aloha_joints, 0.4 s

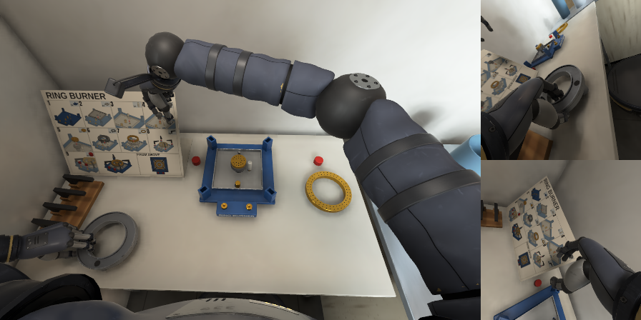R joints 88 -13 -85 66 66 -62 34, 528 257 284, 1 0 -100, 66 75 0, 44, tips 15 17 124, 23 76 125, 6 76 125, -10 40 66, -22 39 59. L joints -47 38 41 96 103 -78 -95, 216 467 36, 9 -15 -98, -53 83 -17, 23, tips 15 -30 124, 23 -68 126, 7 -67 126, -10 -40 65, -22 -39 58. Torso joints 790. Base. Head 6 54. Camera 122 8 672, 58 6 -81, 10 -100 0
[-0.817, 0.661, 0.719, 1.681, 1.792, -1.364, -1.658, 0.24, 0.015, -0.030, 0.124, 0.023, -0.068, 0.126, 0.007, -0.067, 0.126, -0.010, -0.040, 0.065, -0.022, -0.039, 0.058, 1.532, -0.229, -1.491, 1.144, 1.146, -1.082, 0.598, 0.46, 0.015, 0.017, 0.124, 0.023, 0.076, 0.125, 0.006, 0.076, 0.125, -0.010, 0.040, 0.066, -0.022, 0.039, 0.059, 0.790, 0.000, 0.000, 0.000, 0.099, 0.950]

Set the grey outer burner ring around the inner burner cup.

[-0.783, 0.668, 0.672, 1.730, 1.759, -1.325, -1.589, 0.07, 0.019, -0.065, 0.107, 0.021, -0.046, 0.118, 0.006, -0.047, 0.117, -0.010, -0.040, 0.061, -0.021, -0.040, 0.055, 1.499, -0.185, -1.522, 1.308, 1.048, -1.081, 0.747, 0.46, 0.015, 0.017, 0.125, 0.023, 0.076, 0.126, 0.006, 0.076, 0.125, -0.010, 0.041, 0.066, -0.021, 0.039, 0.059, 0.790, 0.000, 0.000, 0.001, 0.098, 0.950]
